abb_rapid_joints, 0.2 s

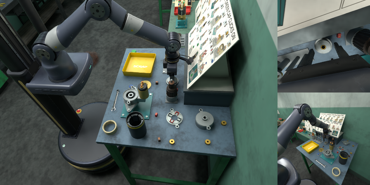R joints -5 66 55 0 60 5, 650 55 40, -1 -1 -100, 1 -100 1, 70. Torso joints 529. Base. Camera 705 -661 793, -22 61 -76, 97 17 -14
MoveAbsJ [-5.4,65.8,54.9,-0.3,59.8,5.2], vmax, fine, tool0;
g_MoveTo 69.6;
Set_torso [529.2];
Set_base [0.0,0.0,0.0];

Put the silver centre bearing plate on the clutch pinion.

MoveAbsJ [-5.7,66.9,55.0,-0.7,58.2,5.3], vmax, fine, tool0;
Set_base [0.0,-0.1,0.0];
